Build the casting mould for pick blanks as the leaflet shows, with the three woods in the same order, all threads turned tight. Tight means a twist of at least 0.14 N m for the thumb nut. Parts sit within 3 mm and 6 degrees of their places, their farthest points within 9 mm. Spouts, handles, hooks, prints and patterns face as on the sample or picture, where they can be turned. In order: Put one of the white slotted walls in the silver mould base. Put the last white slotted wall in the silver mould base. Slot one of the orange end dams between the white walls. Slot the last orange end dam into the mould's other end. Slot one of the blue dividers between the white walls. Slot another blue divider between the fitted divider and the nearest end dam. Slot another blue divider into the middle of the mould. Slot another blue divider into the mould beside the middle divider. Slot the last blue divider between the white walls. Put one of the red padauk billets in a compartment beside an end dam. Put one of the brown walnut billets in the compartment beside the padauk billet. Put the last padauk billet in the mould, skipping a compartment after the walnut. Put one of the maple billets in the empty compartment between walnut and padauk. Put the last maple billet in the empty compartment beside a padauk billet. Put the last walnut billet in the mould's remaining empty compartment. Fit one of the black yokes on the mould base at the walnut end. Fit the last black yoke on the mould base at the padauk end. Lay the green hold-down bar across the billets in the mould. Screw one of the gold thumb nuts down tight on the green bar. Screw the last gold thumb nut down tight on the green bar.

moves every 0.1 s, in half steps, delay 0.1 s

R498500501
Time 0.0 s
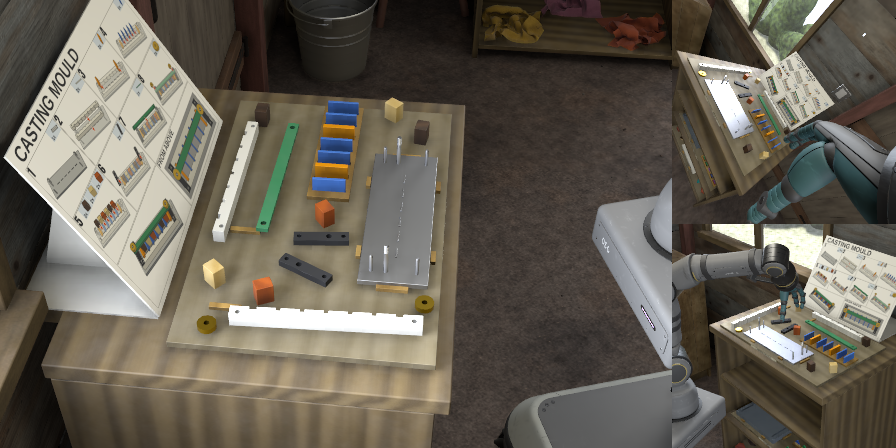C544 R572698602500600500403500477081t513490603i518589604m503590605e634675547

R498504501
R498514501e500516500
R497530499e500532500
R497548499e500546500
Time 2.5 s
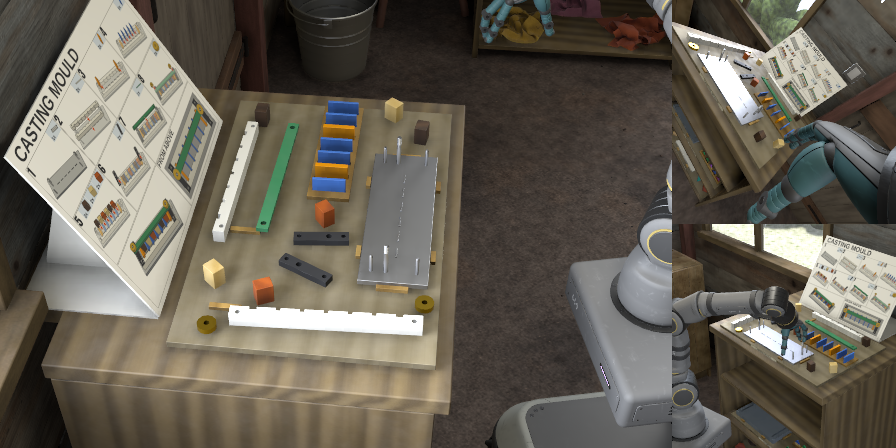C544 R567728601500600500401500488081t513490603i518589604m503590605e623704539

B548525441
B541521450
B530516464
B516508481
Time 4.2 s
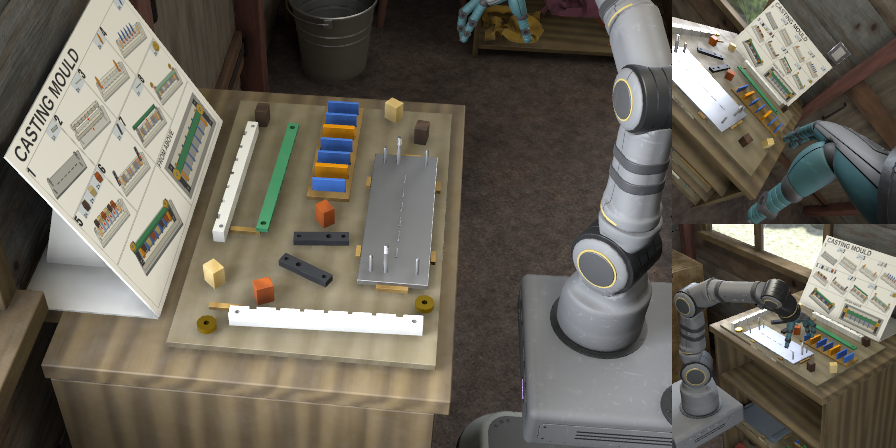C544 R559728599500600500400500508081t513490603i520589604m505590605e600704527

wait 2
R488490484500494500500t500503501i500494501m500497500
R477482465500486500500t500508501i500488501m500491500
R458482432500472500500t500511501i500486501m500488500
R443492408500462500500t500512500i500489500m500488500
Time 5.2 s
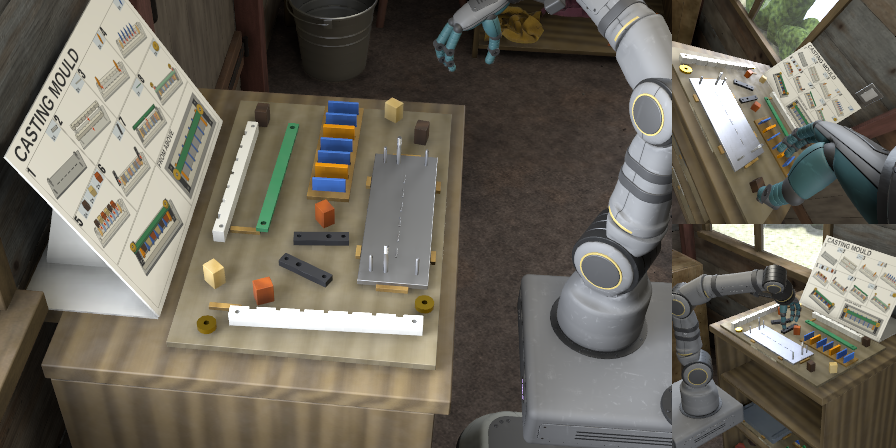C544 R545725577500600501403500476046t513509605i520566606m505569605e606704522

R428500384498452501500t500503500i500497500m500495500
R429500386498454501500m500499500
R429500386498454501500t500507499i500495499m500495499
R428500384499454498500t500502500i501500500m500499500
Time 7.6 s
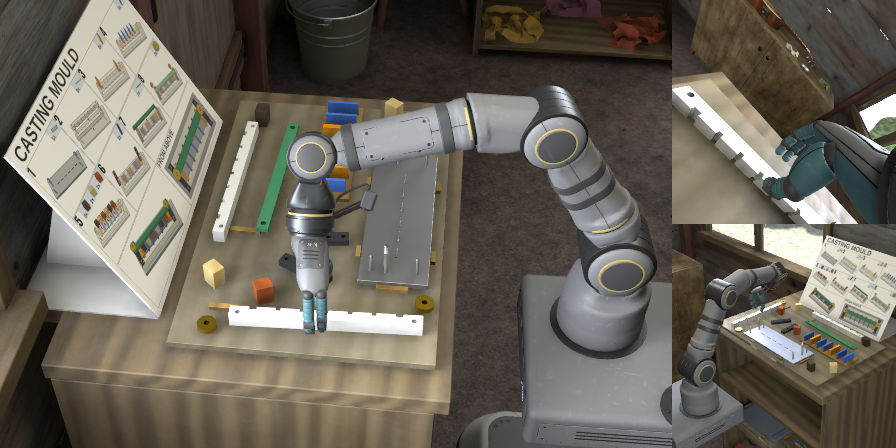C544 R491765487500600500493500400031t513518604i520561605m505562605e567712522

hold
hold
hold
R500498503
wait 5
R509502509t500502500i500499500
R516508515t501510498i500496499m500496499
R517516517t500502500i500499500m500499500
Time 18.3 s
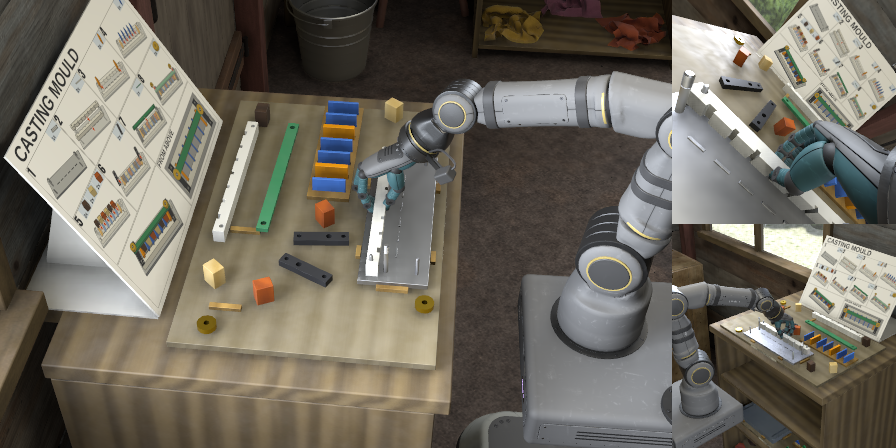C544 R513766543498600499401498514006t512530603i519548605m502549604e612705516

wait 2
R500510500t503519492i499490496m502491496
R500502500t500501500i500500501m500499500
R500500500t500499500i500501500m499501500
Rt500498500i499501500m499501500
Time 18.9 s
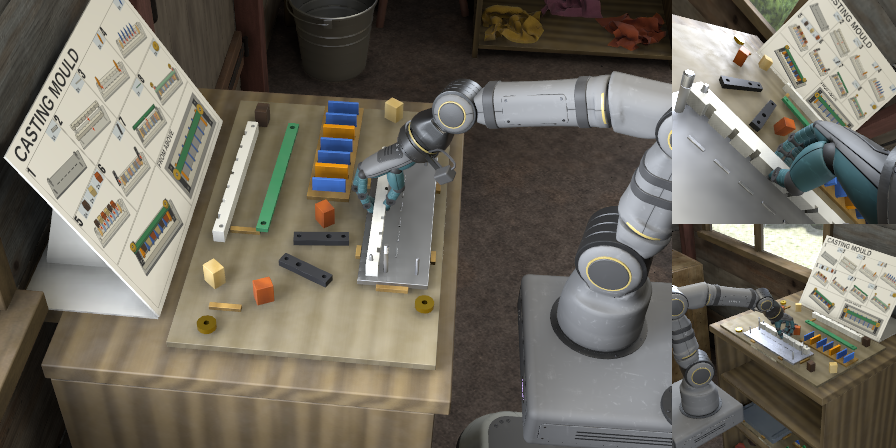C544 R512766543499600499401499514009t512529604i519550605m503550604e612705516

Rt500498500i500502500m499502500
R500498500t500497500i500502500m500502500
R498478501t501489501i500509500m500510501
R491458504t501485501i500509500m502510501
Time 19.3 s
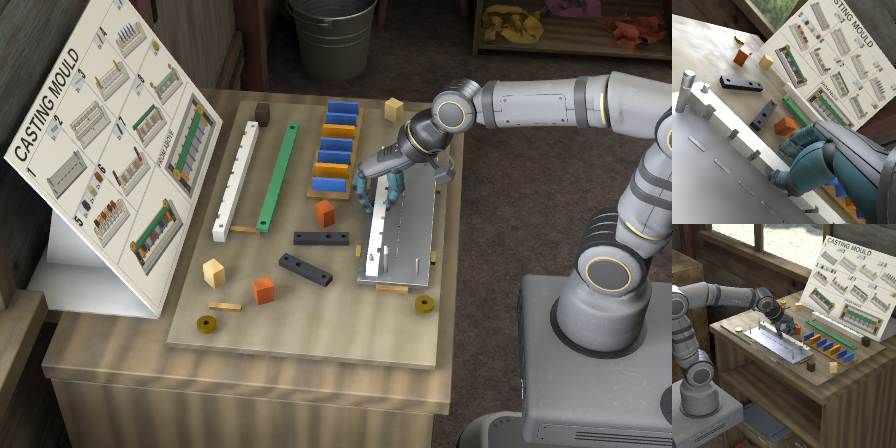C544 R512766543499600499401499514011t512528603i519552605m502553604e611705516

R460452517t501484501i501507500m502507501
R424460531t501486501m503502500
R393480541t501497500i501502500
R380492546t500503500i500501500
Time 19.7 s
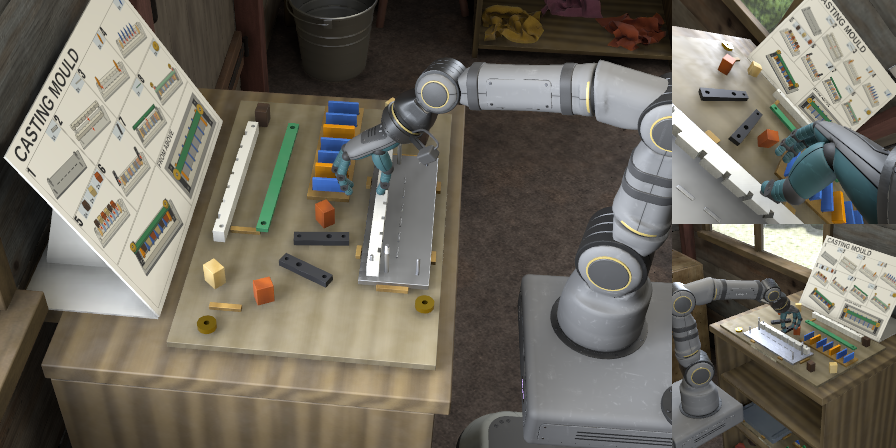C544 R504759546500600499401500514036t513512604i520560605m504561605e606704519

R377498545500500500500t500505500
R377500545
R377502545
R377502545501500502500
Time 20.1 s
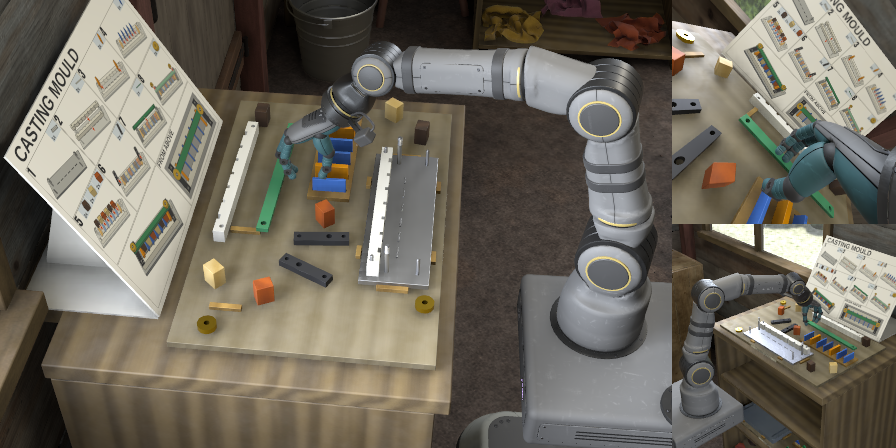C544 R483758554500600499401501514032t513516604i520561605m505561605e585706527

R377502545
R385506542
R413518534501500502500
R445530520
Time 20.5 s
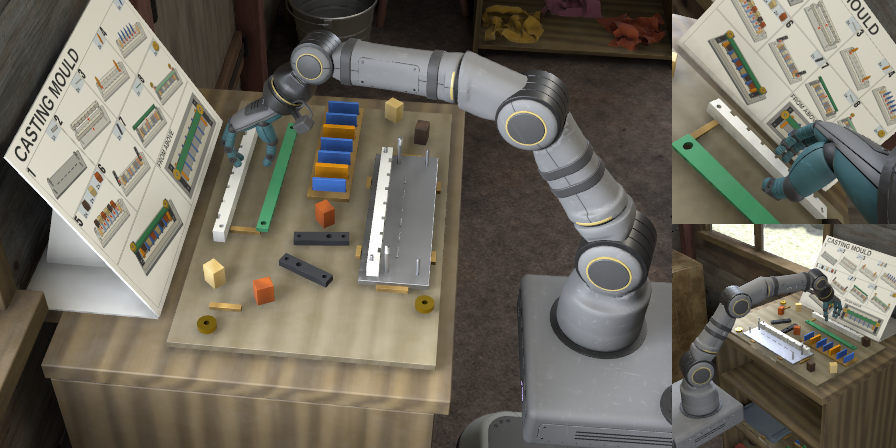C544 R462759562501600499401501513032t513517604i520561605m505561605e564716536

R474524509
hold
R498502501
hold
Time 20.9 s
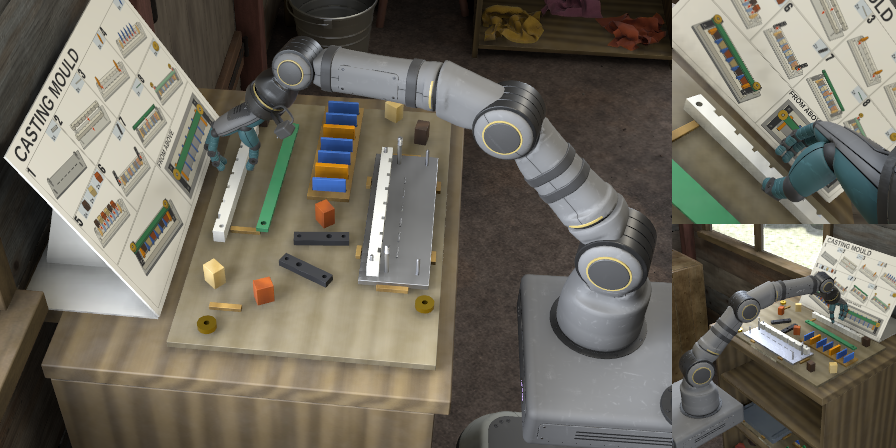C544 R457763564500600499401500513032t513517604i520561605m505561605e557722538

hold
hold
R500500500
hold
R502500499
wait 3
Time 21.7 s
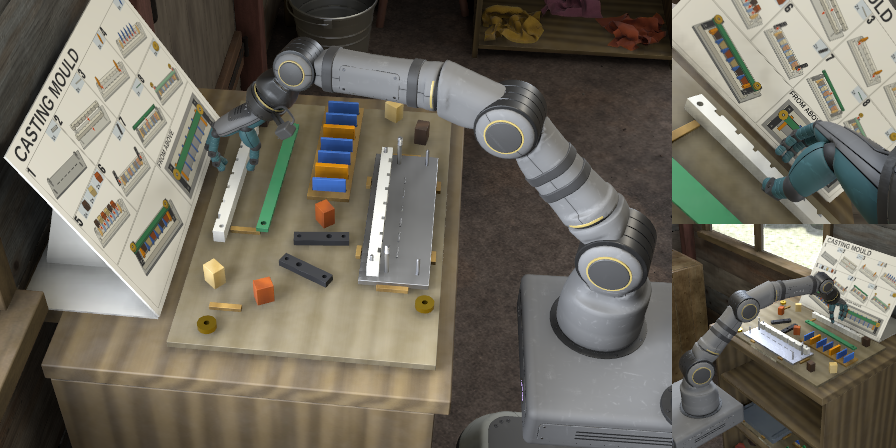C544 R457763563500600499401500513032t513517604i520561605m505561605e557721538

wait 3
R500516503t500505500i500495500m500495500
R500532503
R500538503i500495500m500495500
R498528501t500504500i500495500m500495500
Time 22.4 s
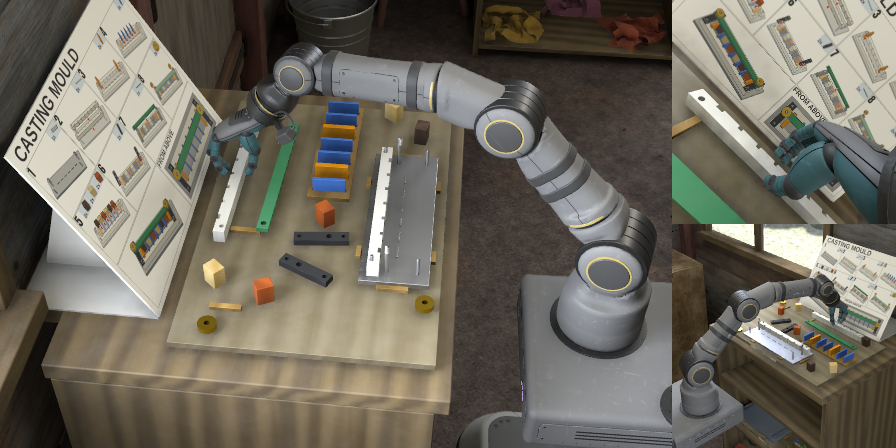C544 R457766564500600499401500513024t513521604i520557605m505557605e557721538

R500514500t500504500i500495500m500495500
R500506500t500504500i500495500m500495500
Rt500504500i500495500m500495500
Rt499500500i500498500m500499500
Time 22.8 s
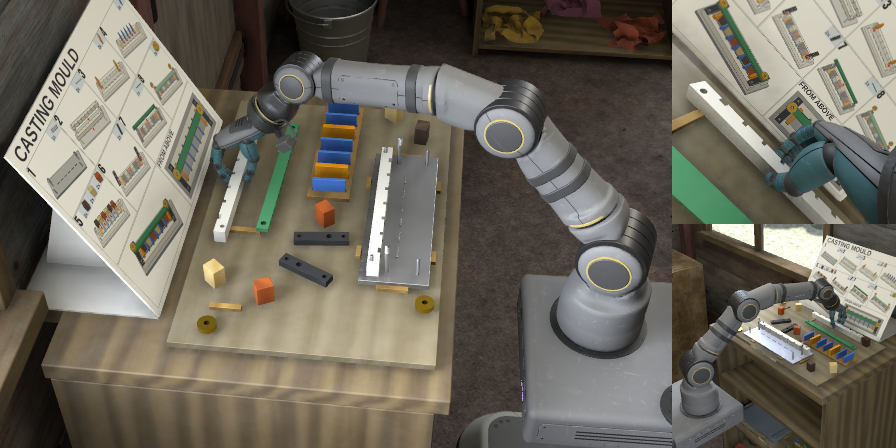C544 R457769564500600499401500513015t513524605i520552606m505552606e557721538

Rt500506498i499497498m500498498
Rt501513496i499495498m500495497
Rt502517494i499493497m500493496
Rt501516495m500493497
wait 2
R501496502
R501492502
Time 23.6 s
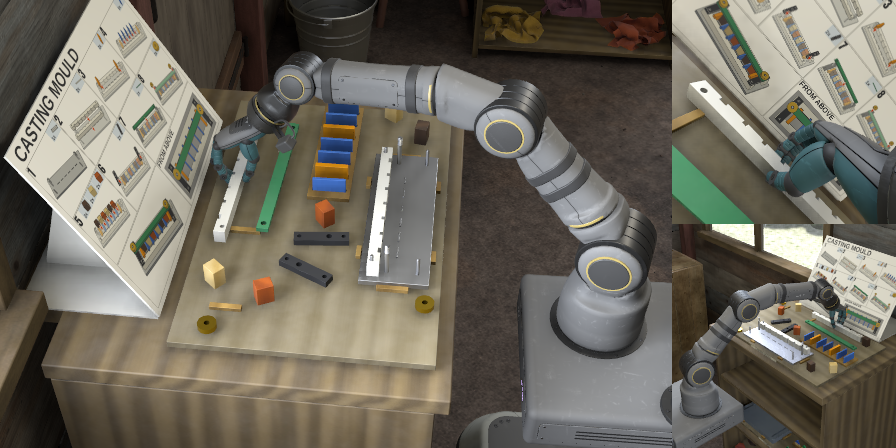C544 R457769564500600499401500513013t513525604i520551605m506551605e557721538

R500482500
R500474500
R500470500
R500472500
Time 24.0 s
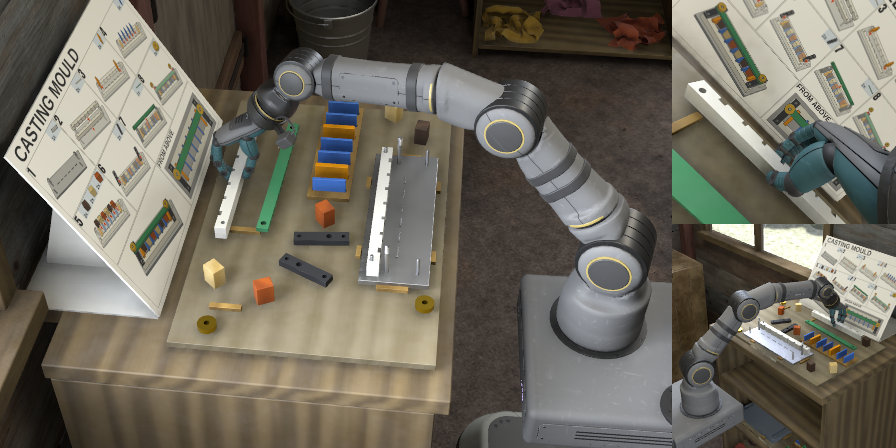C544 R457767564500600499401500513013t513526604i520551605m506551605e557721538

R500480500
R500490500500498500500
hold
hold
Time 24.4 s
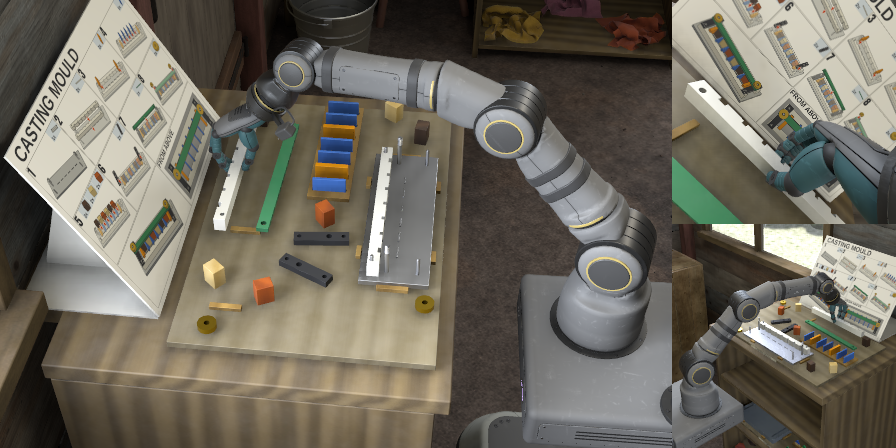C544 R457763564500600499401500513013t513526604i520551605m506551605e557721538

hold
R503476500
R509452499
R527424493
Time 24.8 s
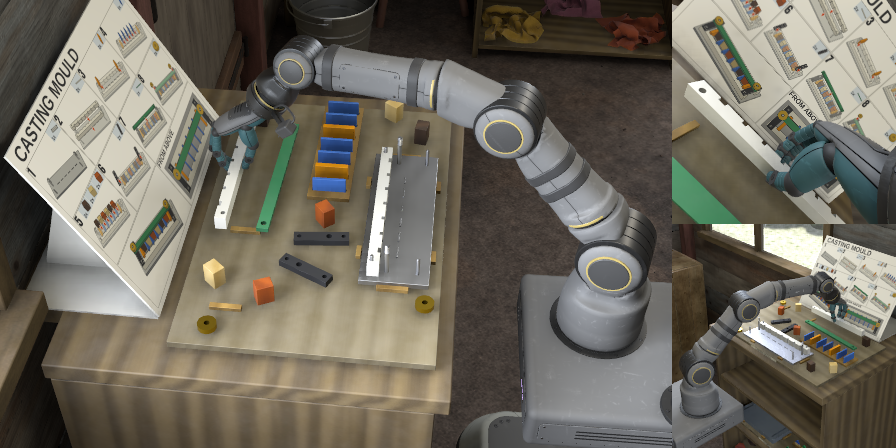C544 R457761564500600499401500513013t513526604i520551605m506551605e557721538

R551416485t502515495m499493497
R581428475
R604454469
R617478464
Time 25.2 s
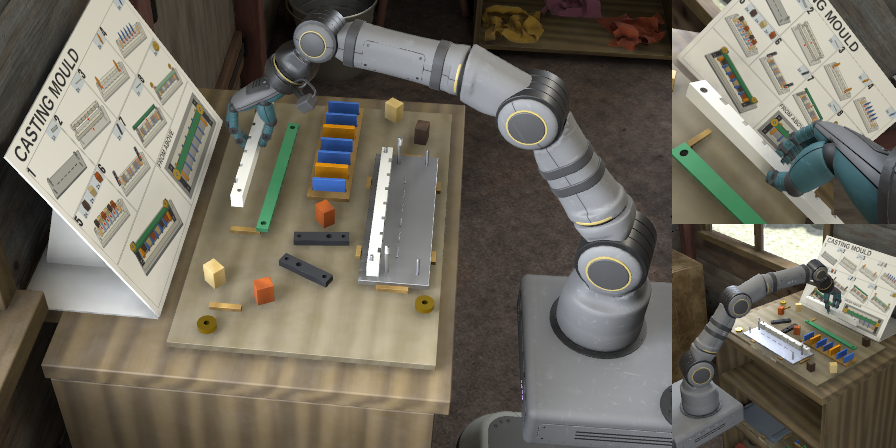C544 R467748561500600500401500513013t513526604i520551605m506551605e564716536

R622492463
R623498462500500497500
R623500462
R622500463
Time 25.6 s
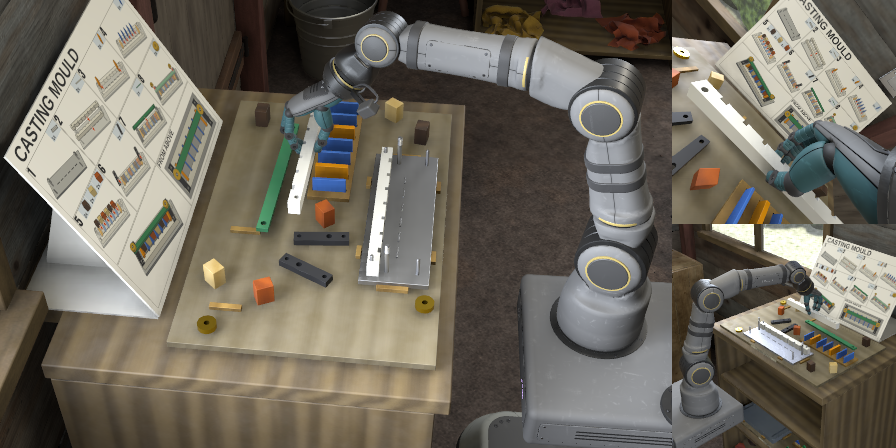C544 R489746554500600500401500513013t513526604i520551605m506551605e586705527

R622500463
R622498463
R622502463e610520444
R616516465
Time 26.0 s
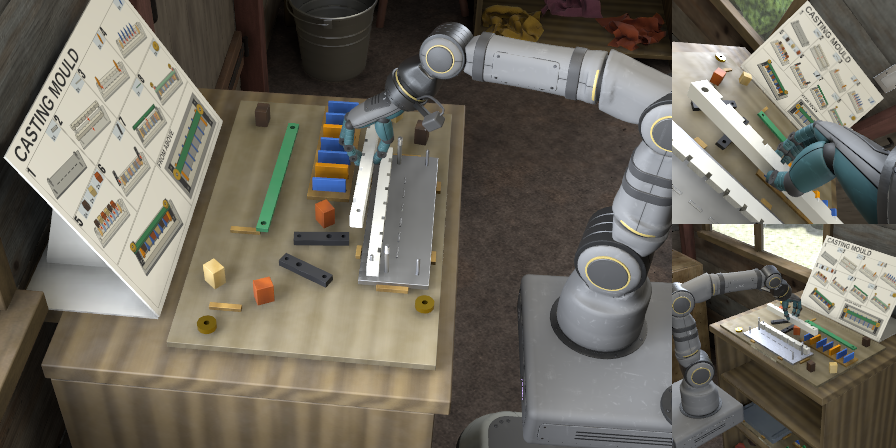C544 R511746547500600500401500513013t513526604i520551605m506551605e607704518

R604532469
R571544478
R537548490
R510534497
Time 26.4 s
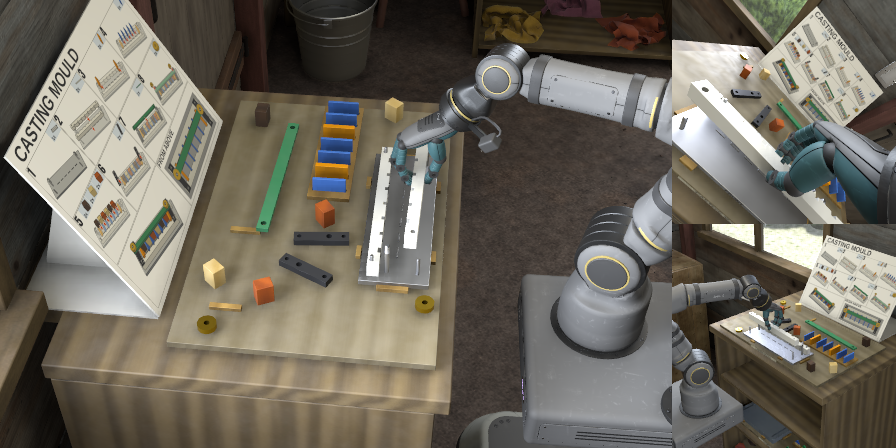C544 R527752542500600500401500513013t513526604i520551605m506551605e624710510

hold
hold
R498500501
hold
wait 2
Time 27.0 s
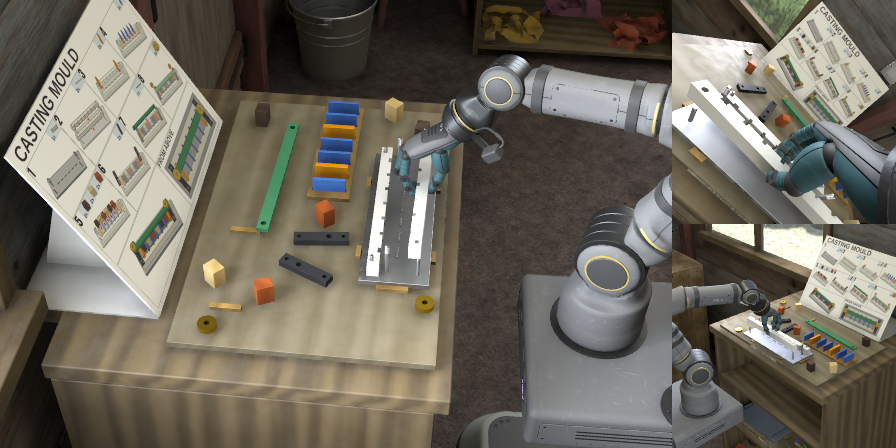C544 R528755541501600500401501513013t513526604i520551605m506551605e626711509

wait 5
R497498502
hold
hold
hold
R500512500500498500500
R500522500500496500500
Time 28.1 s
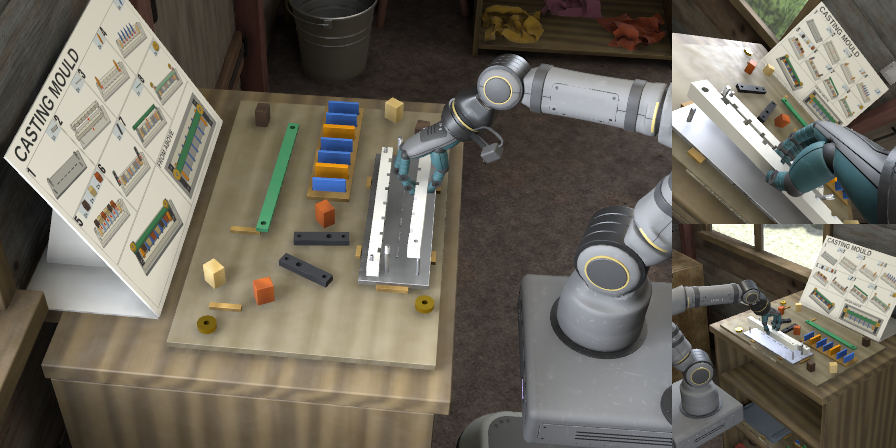C544 R528755542501600500401501513013t513526604i520551605m506551605e625711509

R500524500
R498520501500496500500
hold
hold
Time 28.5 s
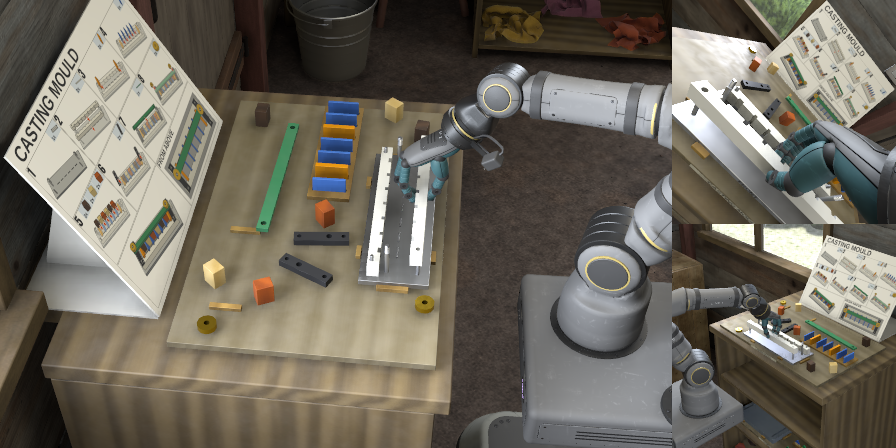C544 R528759541500600500401500510013t513526604i520551605m506551605e626711510

hold
R498500501
hold
R498502501t502519493i498491497m499491496
R498512501501500502500t504531485i497485494m499485493
R500524500t505536480i497481492m499482491
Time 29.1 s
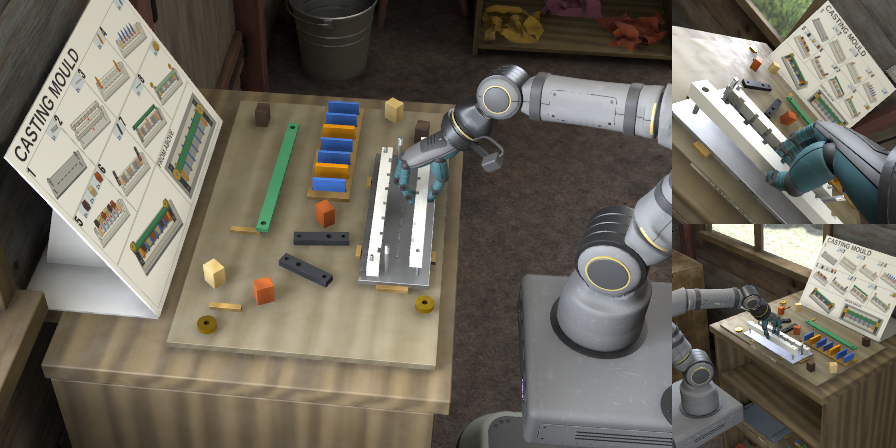C544 R528760541500600500400500510012t514526604i520551605m506551605e626711510

R498528501t505536480
R498526501t505536479
R498522501t505537479
R500522500
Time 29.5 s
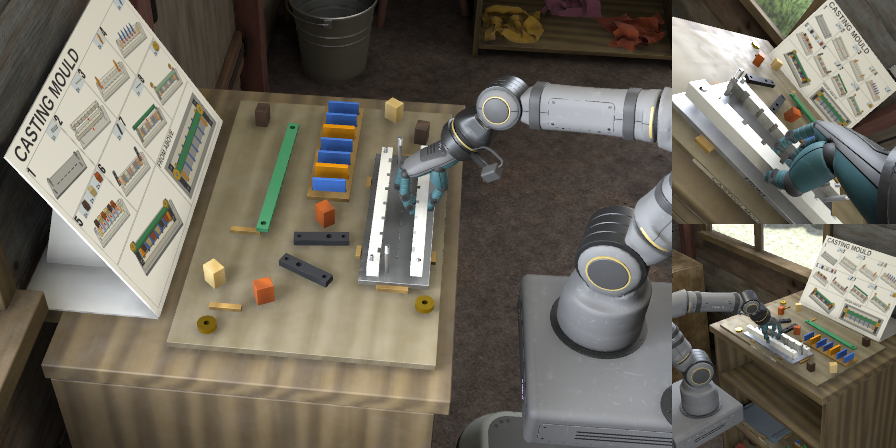C544 R528765542500600501401500510011t514525604i525549605m501549604e626711510

R500520500
R500522500500500500500
R500518500i491482491
hold
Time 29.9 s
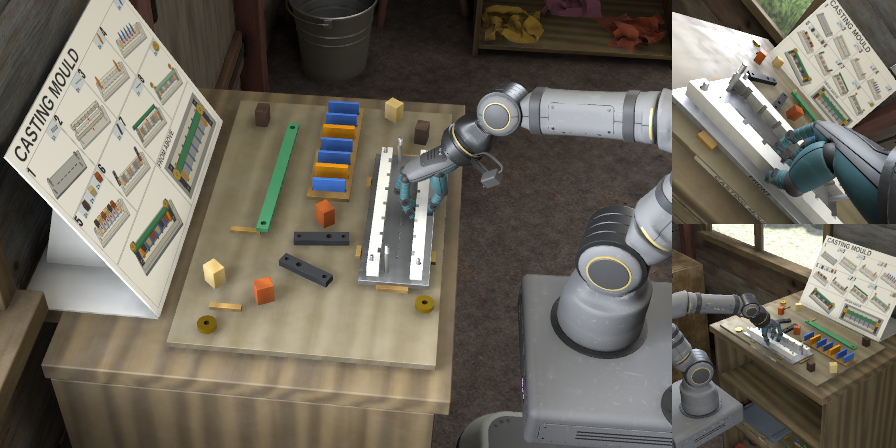C544 R528767542499600501401499510011t514525604i525549605m501549604e626711511

R498518501t504538479i493483492m503484491
hold
hold
hold
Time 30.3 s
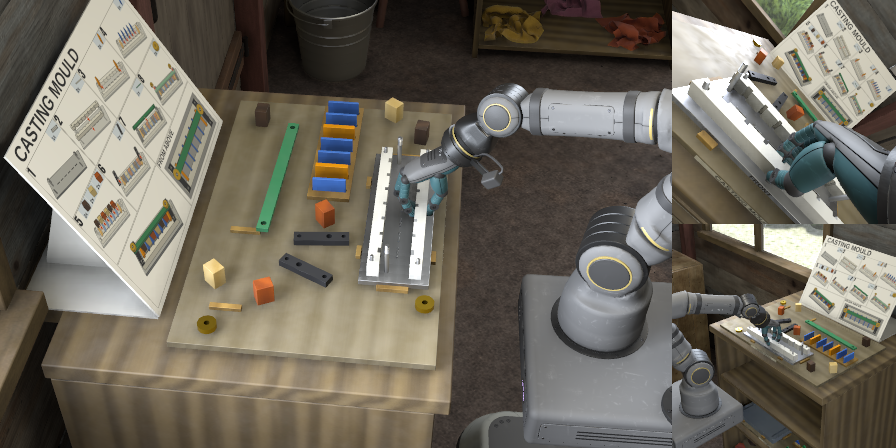C544 R528767542499600501401498510011t513526604i519550605m503549604e626711511

hold
R500508500t502521492i499490496m501491496
R500502500t500501500i501500500m500499500
R500500500t500499500i500501500m499501500
Rt500499500i500501500m499501500
Rt500499500i499502500m500501500
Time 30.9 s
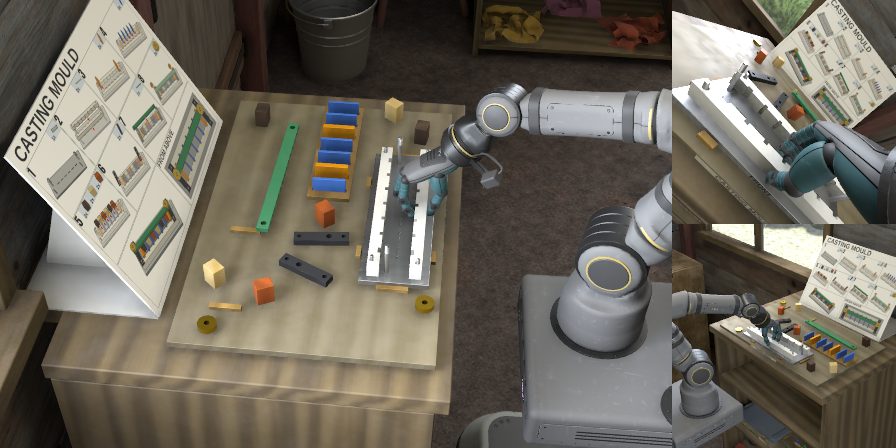C544 R528767541499600501401499510014t513524604i519551605m504551604e626711511

R498498501t500498500i500502500m500502500
R497478502500502500500t500495500i500506500m501506500
R495458504500504500500t500496500i501505500m501507500
R485448511500518500500t500498500m501504500
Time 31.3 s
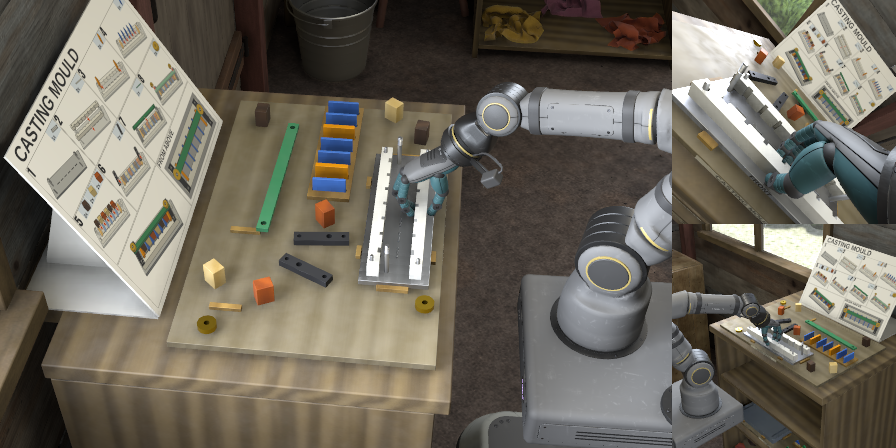C544 R528766541499600501401499510020t513522604i519554605m504554604e626711511

R476454518498530501500
R469470522498540501500
R466486525500544500500t500501500m501500500
R467496526500544500500
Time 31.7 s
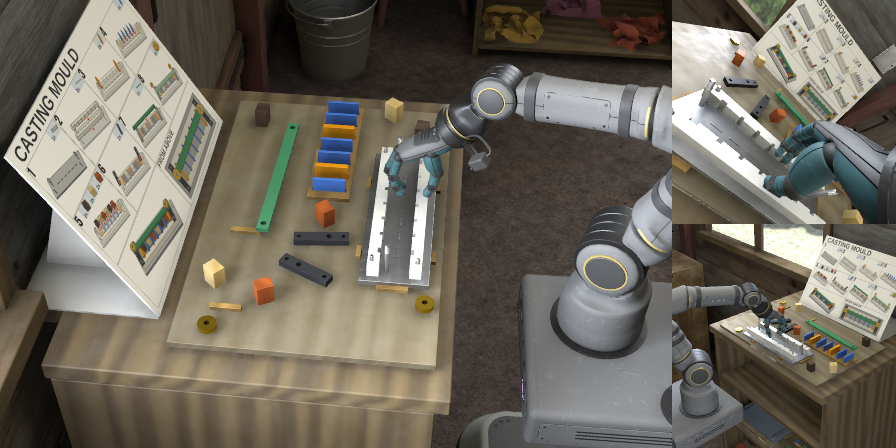C544 R525758544499600500403499525026t513520604i520558605m505558605e623710508

R466500525500544500500
R466500525500544500500m500500501
R466500525500544500500
R466500525500544500500
